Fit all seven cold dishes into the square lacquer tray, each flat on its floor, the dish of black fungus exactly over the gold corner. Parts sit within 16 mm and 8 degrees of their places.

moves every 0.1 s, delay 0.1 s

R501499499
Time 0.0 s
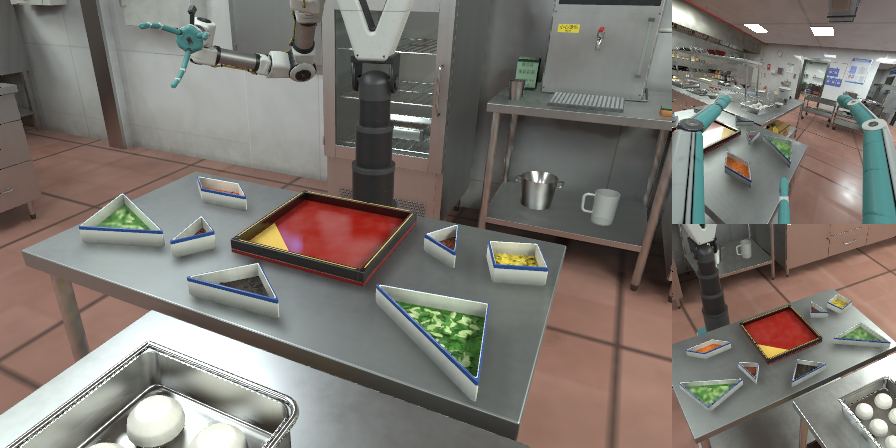C526 R388548619495507400407535507175t500404700i583548700m417548700e469574726

B503503505
B511511518
B521523535
B530533551
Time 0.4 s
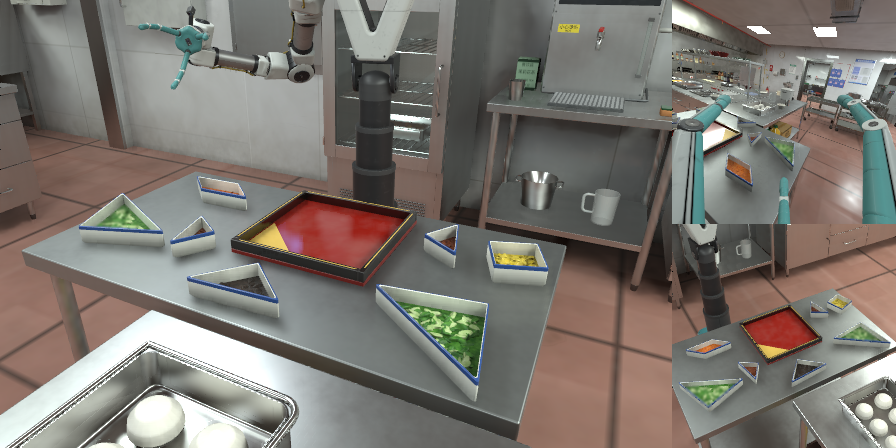C526 R391548608500506400406535502175t500404700i583548700m417548700e468574717

B536541562
B539544567
B538544567
B535539561
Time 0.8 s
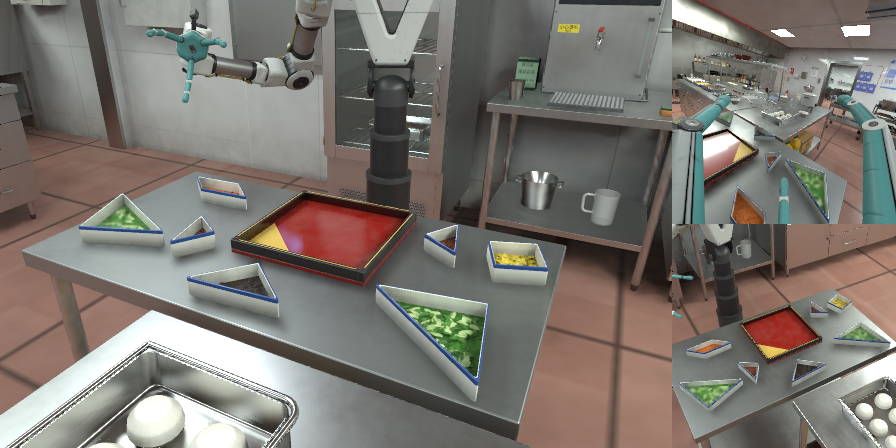C526 R416548561519507402407535485175t500404700i583548700m417548700e469574685

B529531550
B520520535
B509509517
hold
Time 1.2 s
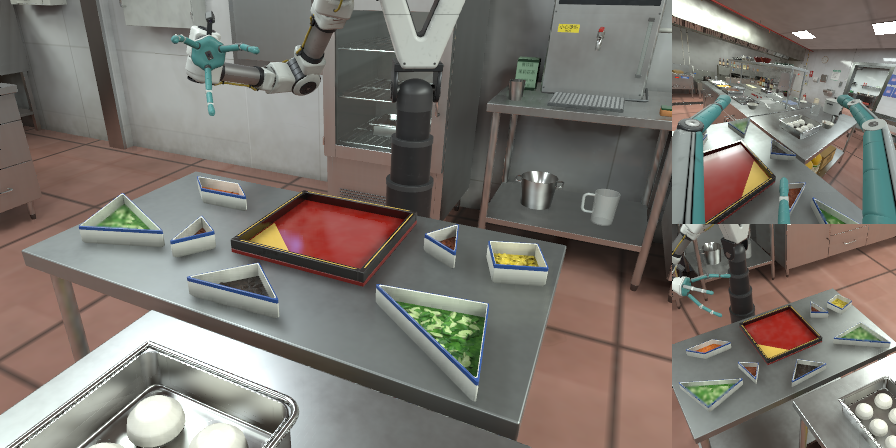C526 R434548537530507405410535475175t500404700i583548700m417548700e471574665

hold
hold
hold
hold
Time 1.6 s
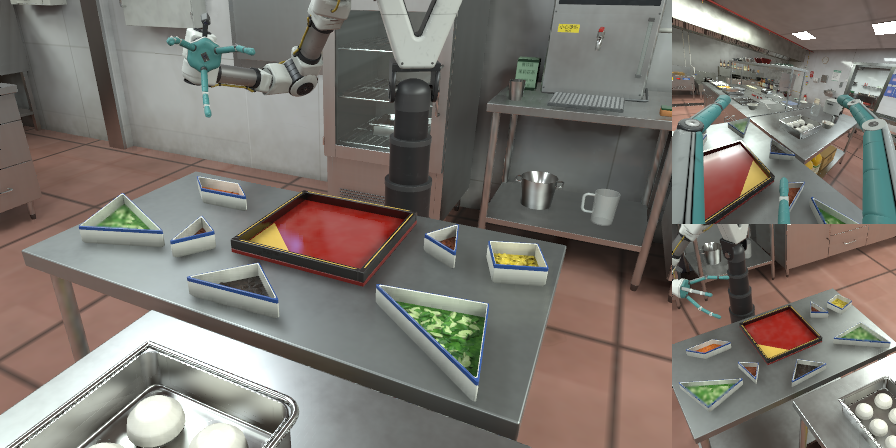C526 R430548538529507405410535475175t500404700i583548700m417548700e471574666

hold
hold
hold
hold
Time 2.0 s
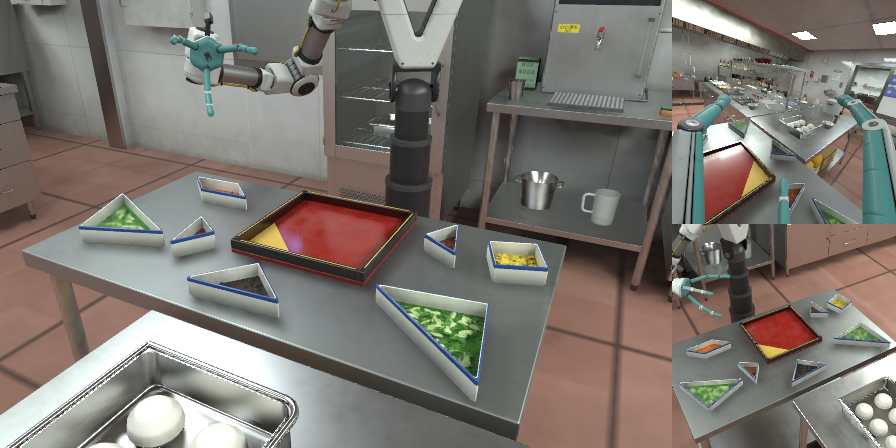C526 R432548538529507405410535475175t500404700i583548700m417548700e472574666

hold
R509502491501497502500t500504500i496498500m504498500
R519506482503493505500t500510500i491495500m509495500
R531511470504488508500t500512500i490494500m510494500
R539515463506485510500t500511500i491494500m509494500
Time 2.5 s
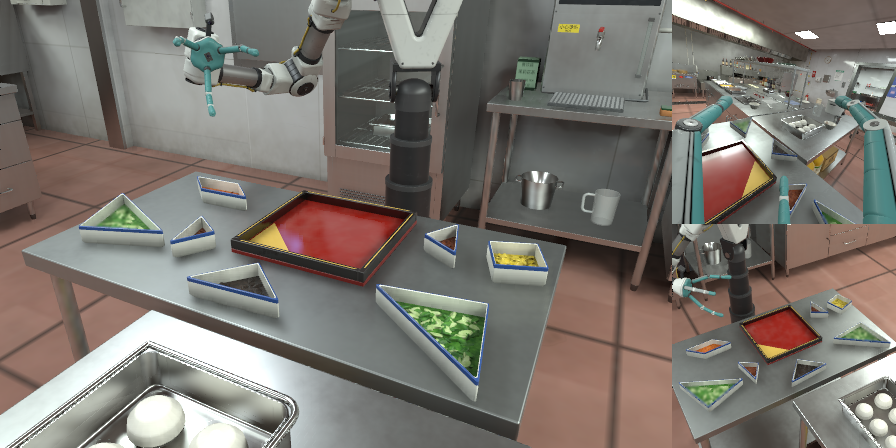C526 R435549535533509406410533471163t500412700i576544700m424544700e468574664

R545518458507483512500t500511500i490495500m510495500
R549518457507482513500t500511500i490495500m510495500
R551519457507482514500t500511500i490495500m510495500
R552519458507482515500t500511500i491494500m509494500
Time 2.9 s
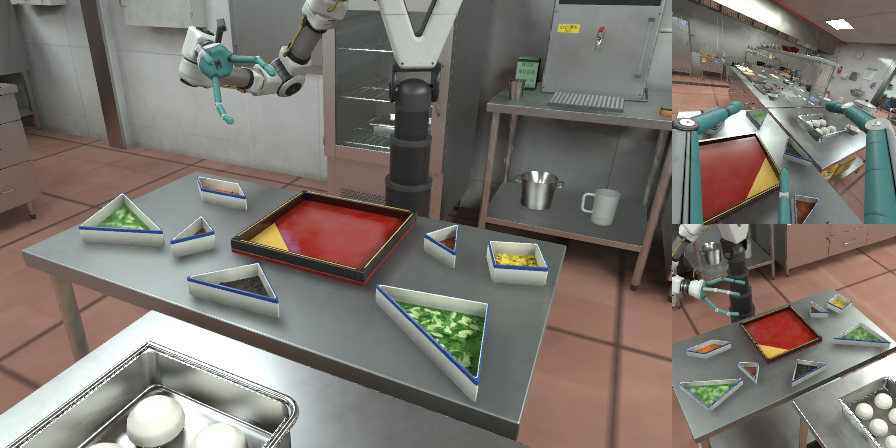C526 R451556523548521415413523456134t500427700i563537700m437537700e455572656

R553519459507482515500t500511500i491494500m509494500
R553519461507482516500t500511500i490494500m510494500
R553519463506482516500t500511500i490494500m510494500
R552519465506482517500t500511500i490494500m510494500
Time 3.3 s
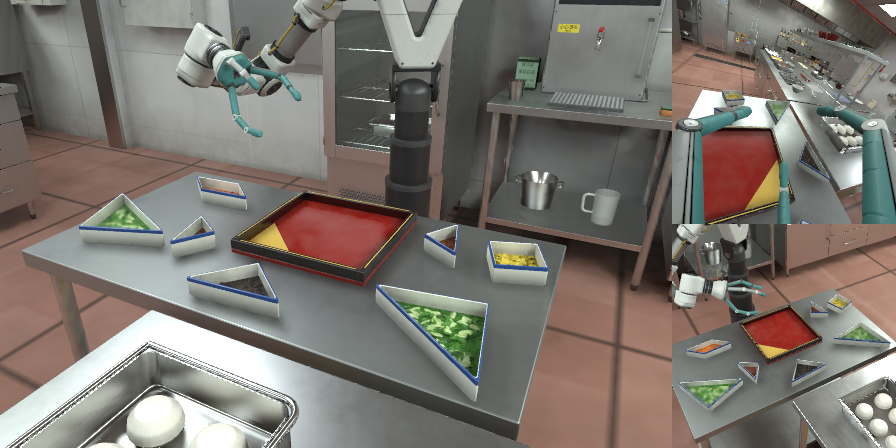C526 R469564510560536429421513440105t500441700i551529700m449529700e441568642

R553519468506482517500t500511500i490494500m510494500
R553519470506483517500t500501500i499500500m501500500
R553519473505483517500t500511498i486492498m514492498
R552519476504484518500t500503500i498499500m502499500
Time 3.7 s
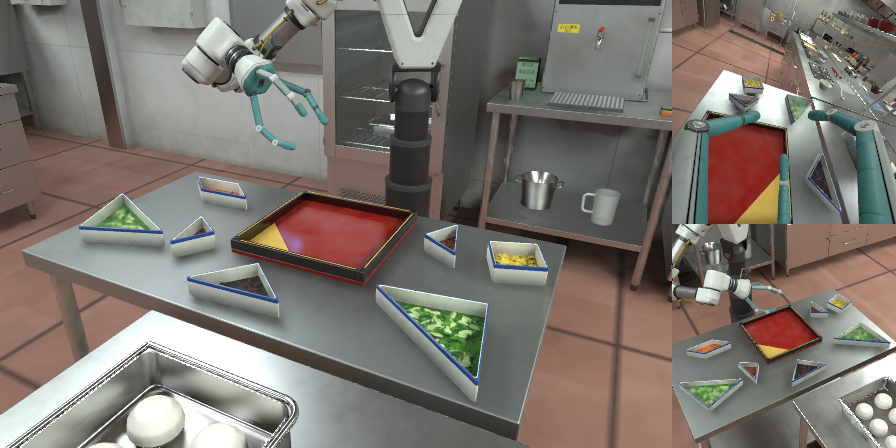C526 R487572500564552444433503426086t500451700i543525700m457525700e428560622

R551520479503484519500t500505500i497498500m503498500
R551521481503485519500i502501501m498501501
R552521484502485519500t500501500
R552521486501485519500
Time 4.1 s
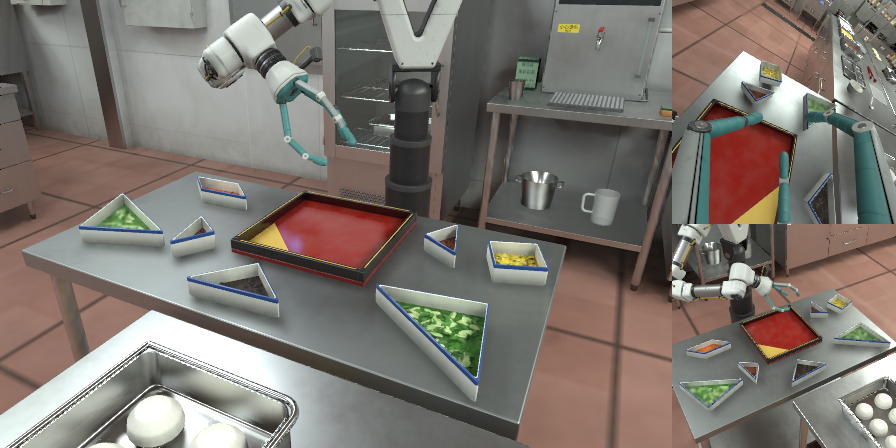C526 R503580494560568458448493415073t500457699i538522700m462522700e425555599

R552522489500485520500e524511439
R551523491500485520500e529513442
R550523492499485520500e533513446
R549523494498485520500
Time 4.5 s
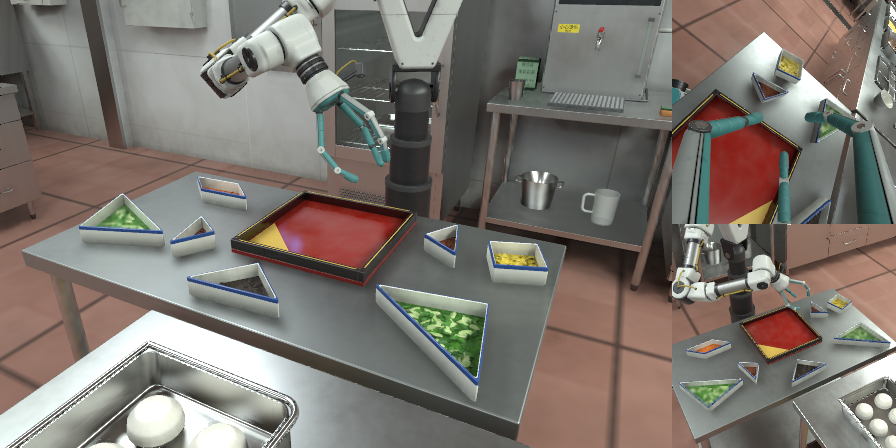C526 R519589491550580468466484407073t500457699i537521700m463521700e434559579

R548524496497485519500
R546524498496485519500
R544524499496485519500
R542523501495485519500
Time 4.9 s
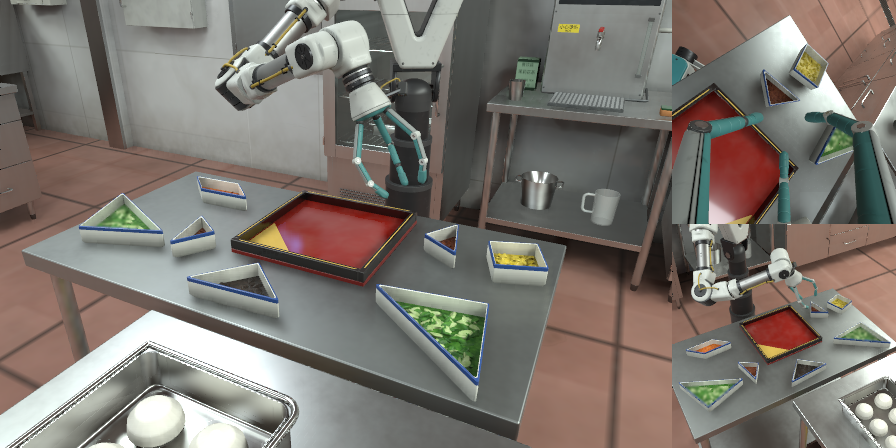C526 R534598489537589472487475404073t500457699i537521700m463521700e446562564

R540523502494485519500e536506469
R538523503493486519500
R535522504493486518500
R530519504493486517500
